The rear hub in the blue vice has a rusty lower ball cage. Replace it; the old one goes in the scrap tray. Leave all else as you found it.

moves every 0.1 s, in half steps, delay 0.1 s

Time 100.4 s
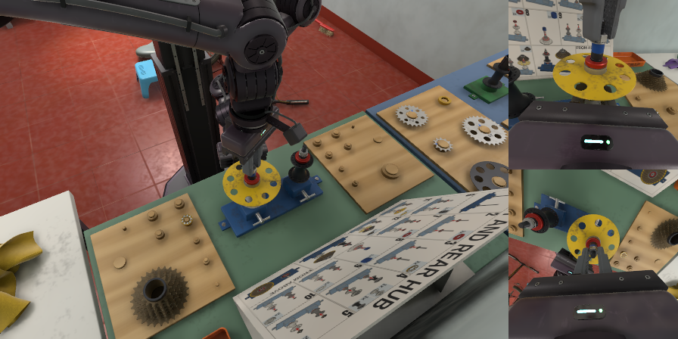C553 R501619340500600500462500408016e435521322 L501639338524521405403500475023e529587449

R499498503500394500500
R499498503500394500500e518468503
R499498503500394500500
R499498503500394500500
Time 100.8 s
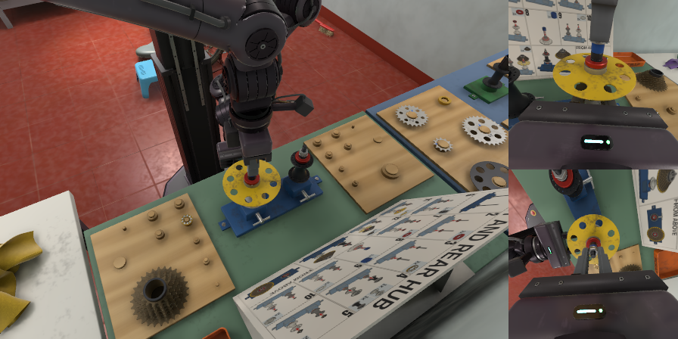C553 R501619340500600500540500409016e438514323 L501639338524521405403500475023e529587449

R497498503500394500500
R497498503500394500500e514468504
R497498503500394500500 Le499500496
R497498503500394500500e520466510
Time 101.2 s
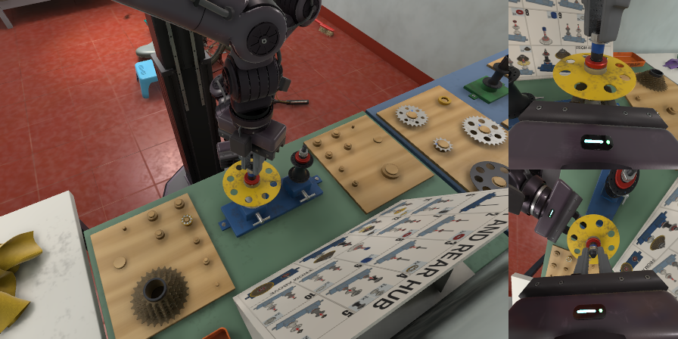C553 R501619340500600500594500466016e441508324 L502639338524521405403500475023e529586448

R497498503500394500500
R497498503500394500500
R497498503500394500500
R497498503500394500500e510488505
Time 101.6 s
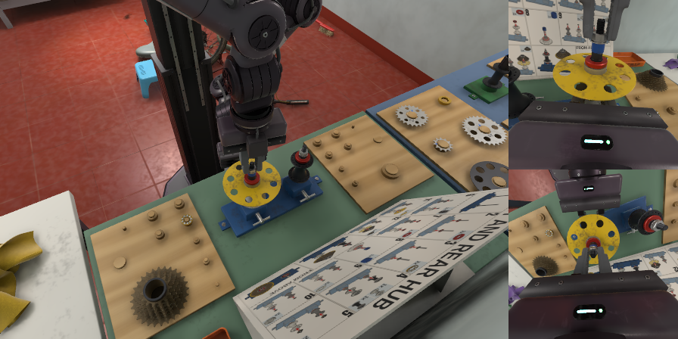C553 R501619340500600500590500544016e445501326 L502639338524521405403500475023e530587449

R497498503500394500500e503496501
R497498503500396500500e503496501
R497498503500394500500e500498500
R497498503500394500500e497508497
